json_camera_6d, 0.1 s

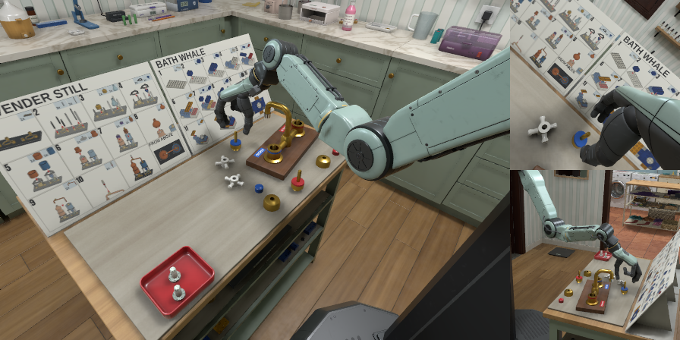R -61 -138 871, -4 76 65, -85 -37 38, 61, tips 20 16 149, 31 96 150, 8 96 150, -13 48 80. Base. Camera 561, 4 -76 -65
{"arm": {"position": [-0.061, -0.138, 0.871], "rotation": [-0.527, 0.537, -0.659, -0.849, -0.366, 0.381], "gripper": 0.061, "thumb": [0.020, 0.016, 0.149], "index": [0.031, 0.096, 0.150], "middle": [0.008, 0.096, 0.150], "ring": [-0.013, 0.048, 0.080]}, "base": [0.000, 0.000, 0.000]}

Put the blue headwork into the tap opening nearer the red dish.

{"arm": {"position": [-0.061, -0.125, 0.882], "rotation": [-0.526, 0.537, -0.659, -0.849, -0.366, 0.380], "gripper": 0.052, "thumb": [0.020, 0.021, 0.149], "index": [0.031, 0.091, 0.150], "middle": [0.008, 0.091, 0.150], "ring": [-0.013, 0.048, 0.079]}, "base": [0.000, 0.000, 0.000]}
